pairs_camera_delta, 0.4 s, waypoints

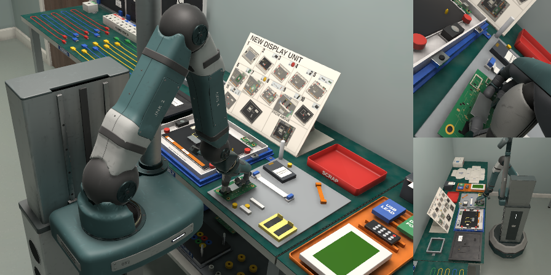R 80 152 1434, -9 81 57, 77 -31 56, 20, tips 16 22 106, 17 69 107, 6 44 72. Base. Camera 900, 4 -85 -53

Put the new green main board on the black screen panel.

position x=+6 y=-15 z=-7 rotation rx=+0.0 ry=+0.1 rz=+0.0 grip=-15 thumb thumb_x=+1 thumb_y=+5 thumb_z=-1 index index_x=+1 index_y=-6 index_z=-1 middle middle_x=+0 middle_y=+0 middle_z=-4 | base forward=+0 left=+0 turn_left=+0.0
